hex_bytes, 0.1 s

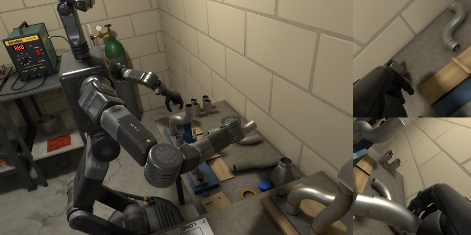R 139 697 919, 22 90 38, -8 -37 92, 32, tips 17 23 124, 21 69 126, 5 70 125, -13 70 121, -28 67 109. L -108 751 1274, 0 100 1, -97 0 -24, 26, tips 15 -18 124, 15 -75 125, 6 -43 75, -10 -40 66, -21 -39 60. Base. Camera 876, -7 53 84, 99 13 0

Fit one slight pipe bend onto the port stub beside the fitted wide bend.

8AD80F73275874E7BAD37800800800800800800800800800800800800800800800800800800800800800BAC800800800800800800800800800800800800800800800800800800
